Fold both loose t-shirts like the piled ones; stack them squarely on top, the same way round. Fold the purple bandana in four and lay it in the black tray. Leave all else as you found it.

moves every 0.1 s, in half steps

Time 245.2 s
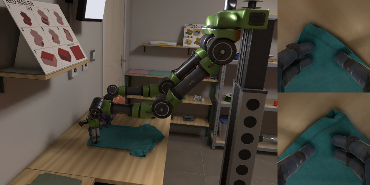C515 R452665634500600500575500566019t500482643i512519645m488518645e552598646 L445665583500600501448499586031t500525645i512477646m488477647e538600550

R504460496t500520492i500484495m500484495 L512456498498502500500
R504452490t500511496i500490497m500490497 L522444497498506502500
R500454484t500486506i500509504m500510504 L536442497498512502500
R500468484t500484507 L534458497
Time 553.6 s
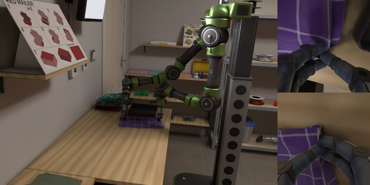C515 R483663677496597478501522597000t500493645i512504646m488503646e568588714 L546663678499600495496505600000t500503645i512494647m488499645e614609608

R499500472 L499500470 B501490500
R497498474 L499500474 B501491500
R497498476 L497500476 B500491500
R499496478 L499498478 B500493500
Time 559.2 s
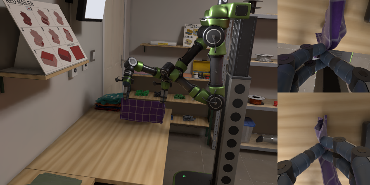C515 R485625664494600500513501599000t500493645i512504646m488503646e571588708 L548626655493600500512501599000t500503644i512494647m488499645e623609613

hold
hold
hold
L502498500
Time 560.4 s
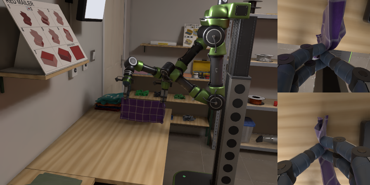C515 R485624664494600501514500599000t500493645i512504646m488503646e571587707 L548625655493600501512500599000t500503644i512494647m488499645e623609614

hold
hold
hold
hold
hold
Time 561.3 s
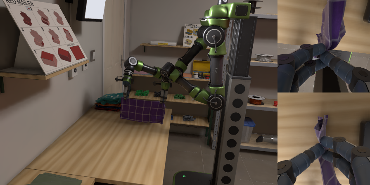C515 R485624664494600501514500599000t500493645i512504646m488503646e571587707 L548626655494600501512500599000t500503644i512494647m488499645e623609614

R494490502500500498500 L492522502500502494500
R492490504500500496500 L488526502500502492500
R488490504 L484526504498500492500
R486490504500500496500 L482526504498500490500
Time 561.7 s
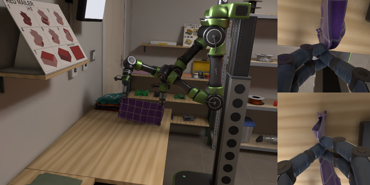C515 R484623664495600501514500599000t500493645i512504646m488503646e569586707 L546630655498600501512500599000t500503644i512494647m488499645e621609615

R484492506498500494500 L480524505498500492500
R480492505 L476522505498500492500
R478494505498500494500 L474518507498500494500
R476496505 L472514507498500494500
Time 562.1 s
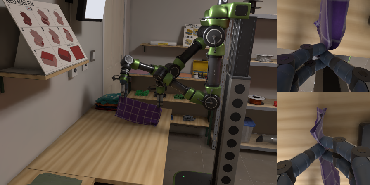C515 R481622665498600500514500599000t500493645i512504646m488503646e565582707 L542634656503600500512500599000t500503644i512494647m488499645e616609616

R472496505 L470510507500500494500
R472498505 L470506505500500494500
R470496505 L470504505
R470498507 L470504505498500496500
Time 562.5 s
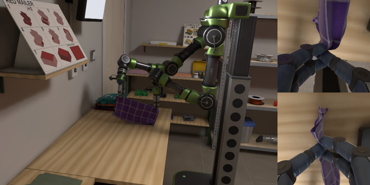C515 R476622665500600500514500599000t500493645i512504646m488503646e561578707 L537635657506600500512500599000t500503644i512494647m488499645e610610618

R468496507 L468502505
R468498507 L468502507
R468496505 L468500507500500498500
R470496505 L468500507
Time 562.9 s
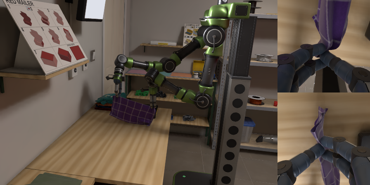C515 R470622666500600500514500599000t500493645i512504646m488503646e556572707 L532636658508600499512500599000t500503644i512494647m488499645e604609619

R472496505 L472500505500500498500
R474496505 L476500505
R480498505 L480500503
R486498506 L486500504
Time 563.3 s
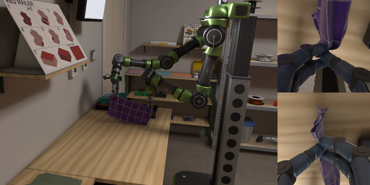C515 R466622667500600500514500599000t500493645i512504646m488503646e552567706 L527636658509600499512500599000t500503644i512494647m488499645e600609621

R492498504
L498498502
hold
hold
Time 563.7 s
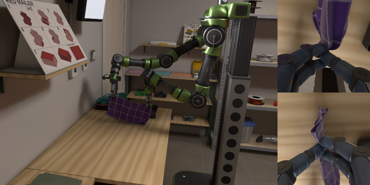C515 R465622667499600500514500599000t500493645i512504646m488503646e551565706 L526636659508600499512500599000t500503644i512494647m488499645e599609621

hold
hold
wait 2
R504492502 L502494502
R504480502e496474500 L502482502e496482502
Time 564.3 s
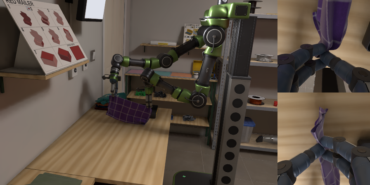C515 R464622667499600500514500599000t500493645i512504646m488503646e551565706 L526636659508600499512500599000t500503644i512494647m488499645e598609621

R502460502e494454500 L502462502e496462502
R502442502e494438500 L504444500e496446502
R504432500e496434500 L504436500e494442502
R504432500e496434500 L504434500e494440502
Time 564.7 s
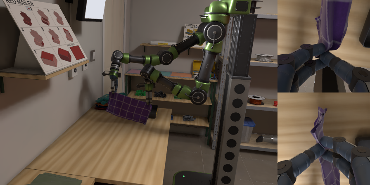C515 R464615667499600500514500599000t500493645i512504646m488503646e551558706 L526629659508600499512500599000t500503644i512494647m488499645e598602621

R504440500e496434500 L504442500e496440500
R502458502e496444500 L502458502e498452500
hold
hold
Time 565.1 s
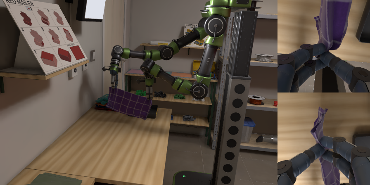C515 R465607667499600500514500599000t500493645i512504646m488503646e551550706 L526621659508600499512500599000t500503644i512494647m488499645e598594621

hold
hold
L504498500
L504498500
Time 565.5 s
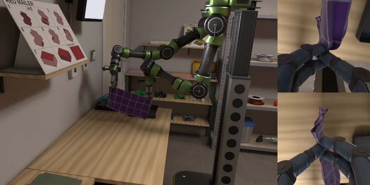C515 R464607667499600500514500599000t500493645i512504646m488503646e551550706 L526621659508600499512500599000t500503644i512494647m488499645e598594621

hold
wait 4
R506500500 L506498500500498498500
R510504500 L508496500498494496500
R516510500 L514494500496490492500
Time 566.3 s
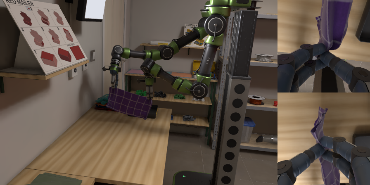C515 R465607667499600500514500599000t500493645i512504646m488503646e552550706 L526621659509600499511500599000t500503644i512494647m488499645e599594621

R520516499 L518492498496486488500
R524520499 L522490499494482486500
R526524497500500502500 L526488497494480484500
R528528497 L528486497492478482500
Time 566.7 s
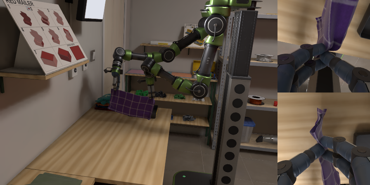C515 R468611666499600500514500599000t500493645i512504646m488503646e554555706 L530619658518598497501502600000t500503644i512494647m488499645e599594621

R528528497 L528486497492478482500
R530528497500500502500 L528486497490478482500
R530528497 L528486497490478482500
R530528499 L528488499490476482500
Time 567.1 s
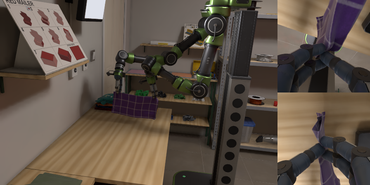C515 R472616666498600500514500599000t500493645i512504646m488503646e559560707 L534617657528596496489508599000t500503644i512494647m488499645e599594621

R528528499500500502500 L528488499490478482500
R526526499 L526488497488478482500
R524524499 L524488497490482484500
R520518499 L520490499490484488500
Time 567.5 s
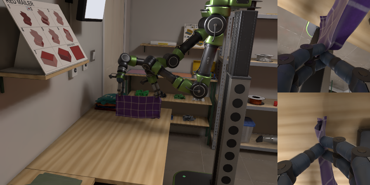C515 R476620665497600500514500599000t500493645i512504646m488503646e563565707 L538616657537593494479514597000t500503644i512494647m488499645e598594621

R516512498 L516494500494488492500
R510506498 L510496500
hold
L504498500
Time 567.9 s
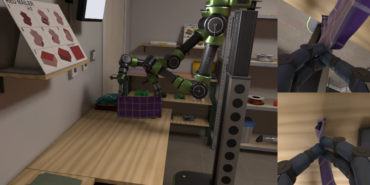C515 R477622665497600500514500599000t500493645i512504646m488503646e564566707 L540615657540591494476517596000t500503644i512494647m488499645e599594621

R504500502
hold
hold
hold
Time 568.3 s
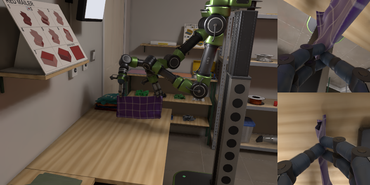C515 R477622665497600500514500599000t500493645i512504646m488503646e564566707 L540615657540591494476517596000t500503644i512494647m488499645e599594621

hold
hold
R504498502
hold
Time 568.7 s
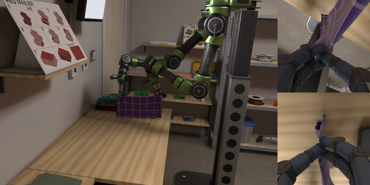C515 R477622665497600500514500599000t500493645i512504646m488503646e564566707 L540615657540591494476517596000t500503644i512494647m488499645e599594621

hold
hold
hold
hold
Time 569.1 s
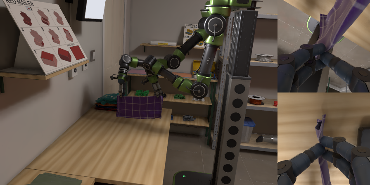C515 R478622665497600500514500599000t500493645i512504646m488503646e565567707 L540615657540591494476517596000t500503644i512494647m488499645e599594621

hold
hold
hold
hold
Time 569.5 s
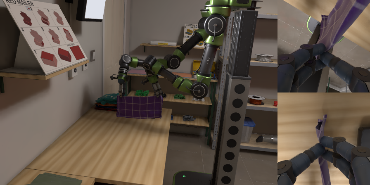C515 R478622665497600500514500599000t500493645i512504646m488503646e565567707 L540615657540591494476517596000t500503644i512494647m488499645e599594621

hold
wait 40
B500501500
B499509500
B497521500
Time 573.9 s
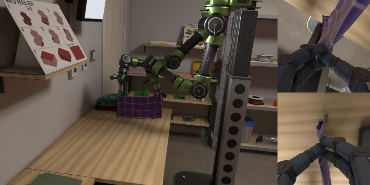C515 R477622664497600500514501599000t500493645i512504646m488503646e565567706 L540615655540591494476517595000t500503644i512494647m488499645e599594620

L502498494500500500500 B496530499
R502498488502500502500 B496530500
L502500490 B498520500
hold
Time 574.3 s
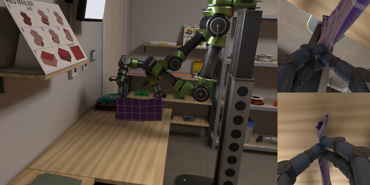C515 R477622650497600501514499599000t500493645i512504646m488503646e564567695 L539615641540591495476516596000t500503644i512494647m488499645e598594609

hold
hold
hold
hold
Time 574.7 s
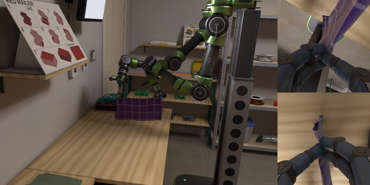C515 R477622655497600500514501599000t500493645i512504646m488503646e565567696 L539615646540591493476518595000t500503644i512494647m488499645e598594609

hold
hold
hold
hold
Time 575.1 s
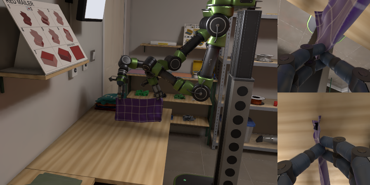C515 R477622652497600501514500599000t500493645i512504646m488503646e564567695 L539615643540591494476517596000t500503644i512494647m488499645e598594609

hold
R502498504
hold
hold
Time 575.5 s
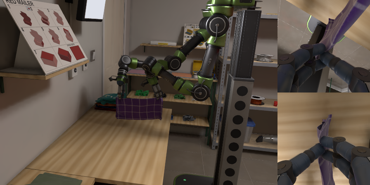C515 R477622653497600500514500599000t500493645i512504646m488503646e564567695 L539615644540591494476517595000t500503644i512494647m488499645e598594609

hold
hold
hold
hold
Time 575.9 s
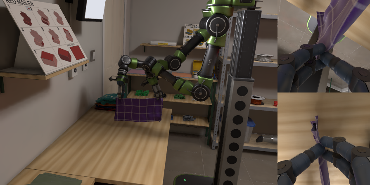C515 R477622653497600500514500599000t500493645i512504646m488503646e564567695 L539615644540591494476517595000t500503644i512494647m488499645e598594609

hold
hold
hold
hold
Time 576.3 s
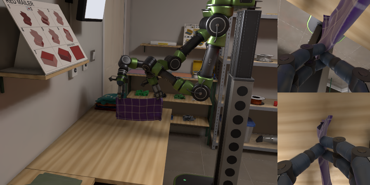C515 R477622653497600500514500599000t500493645i512504646m488503646e564567695 L539615644540591494476517596000t500503644i512494647m488499645e598594609

hold
hold
R504498496 L502500496
R504500490498500502500 L502502488
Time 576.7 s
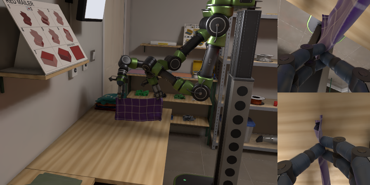C515 R477622653497600500514500599000t500493645i512504646m488503646e564567695 L539615644540591494476517596000t500503644i512494647m488499645e598594609

R505500480496500504500 L503506478500498502500
R505502470494500504500 L505508470498496502500
R503502462492500506500 L505510462498494504500
R503502456492498506500 L505512456498494504500
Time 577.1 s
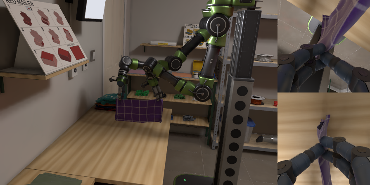C515 R477622648494600497514504599000t500493645i512504646m488503646e565567694 L539617639539592494474517595000t500503644i512494647m488499645e600594608

R503502454492498508500 L505514450498494504500
R503502452490498508500 L505516448498496504500
R505504452490500508500 L503516448498496504500
R505504452490500508500 L505516448496494504500
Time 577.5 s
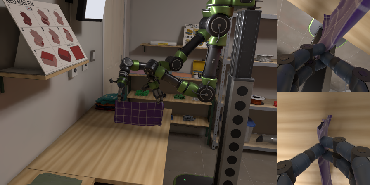C515 R477623640491599492512509599000t500493645i512504646m488503646e566568692 L540619631538593495471517594000t500503644i512494647m488499645e604594606

R505504452490500508500 L505514450496494504500
R505502452490498508500 L505514450496494504500
R505502450490498508500 L505514450498494504500
R503502452490498508500 L505514450498494504500
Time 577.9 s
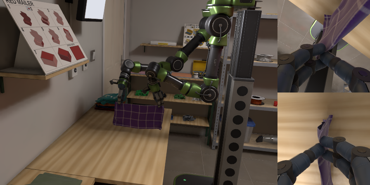C515 R478624632487598487511514598000t500493645i512504646m488503646e567568690 L540622623536593495467518593000t500503644i512494647m488499645e607595605

R503502456490500508500 L503514452498496504500
R503502460492500506500 L503512458498496504500
R505502468494500506500 L503510466
R503500476 L505508476498498502500
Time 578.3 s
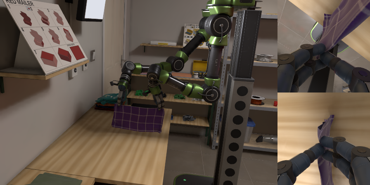C515 R478624626484597483511519598000t500493645i512504646m488503646e568567688 L540624616534594495464518592000t500503644i512494647m488499645e610595605

R502500486496500504500 L504504486
hold
R504498500
R504498502500500500500 L502498500
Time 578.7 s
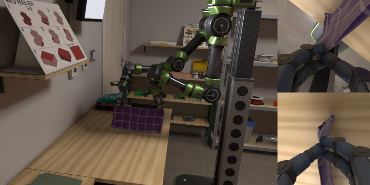C515 R478625624483597482510520597000t500493645i512504646m488503646e568568687 L540624614534594495464518592000t500503644i512494647m488499645e610595605

hold
hold
hold
hold
